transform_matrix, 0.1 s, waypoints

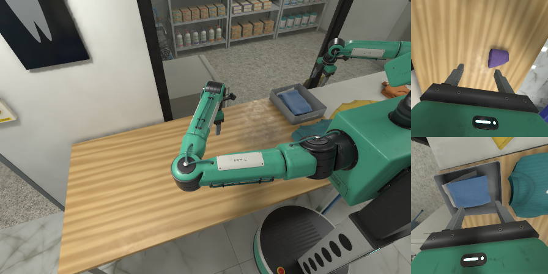R 637 -252 260, 12 0 -99, -99 0 -12, 73. L 471 446 257, 0 -1 -100, -100 -1 0, 73. Base. Camera -215 689 990, 64 -18 -74, -30 -95 -2
right matrix: 0.005 -0.993 0.118 0.637 -1.000 -0.004 0.003 -0.252 -0.002 -0.118 -0.993 0.260; gripper: 0.073
left matrix: 0.007 -1.000 0.000 0.471 -1.000 -0.007 -0.008 0.446 0.008 0.000 -1.000 0.257; gripper: 0.073
base: 0.000 0.000 0.000

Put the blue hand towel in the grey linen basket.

right matrix: 0.006 -0.997 0.075 0.583 -1.000 -0.006 0.002 -0.275 -0.001 -0.075 -0.997 0.281; gripper: 0.086
left matrix: 0.000 -1.000 -0.012 0.458 -1.000 0.000 -0.006 0.437 0.006 0.012 -1.000 0.273; gripper: 0.085
